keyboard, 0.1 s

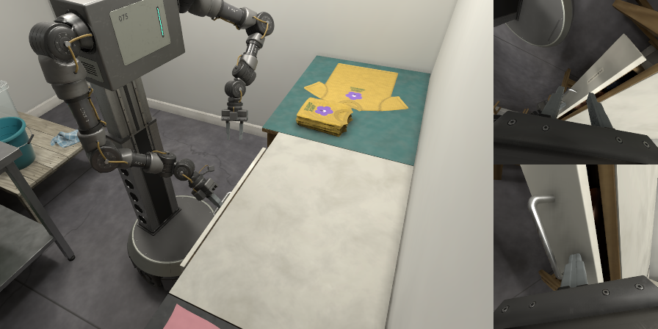R -139 1027 904, 65 70 -31, 62 -72 -31, 0. L -86 903 1198, -5 88 -46, 99 0 -11, 44. Base. Camera 1772, -2 67 75, 100 3 0

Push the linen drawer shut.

R> d8 s4
